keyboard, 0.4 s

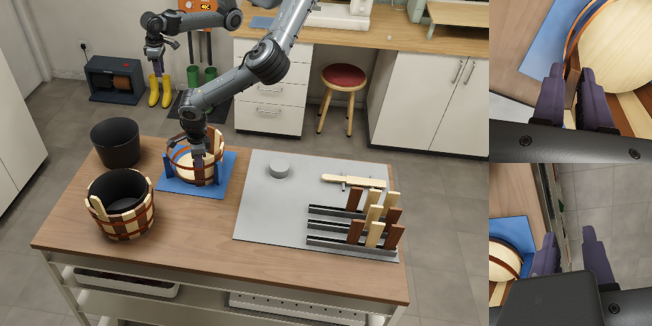R -341 875 1445, 0 100 0, 9 0 100, 25. L -159 1008 1050, -2 100 9, -21 -9 97, 17. Base. Camera 1155, 1 69 72, 100 -1 0

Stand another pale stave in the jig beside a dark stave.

L> r2 z13
